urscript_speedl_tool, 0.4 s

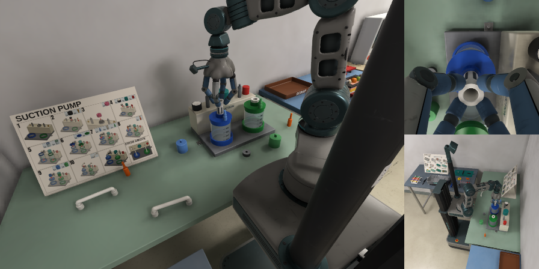R 39 324 658, -2 100 0, 32 1 95, 26, tips 0 -24 157, 23 0 158, 0 22 157, -22 0 158. Base. Camera 534, -5 59 81, 100 9 0

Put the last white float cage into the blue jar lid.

speedl(in_tool([-0.002, 0.001, 0.091, 0.00, 0.00, 0.00]), a=5)
rq_move(237)
set_thumb([0.000, 0.000, 0.000])
set_index([0.000, 0.000, 0.000])
set_middle([0.000, 0.000, 0.000])
set_ring([0.000, 0.000, 0.000])
set_base([0.000, 0.000, 0.000])
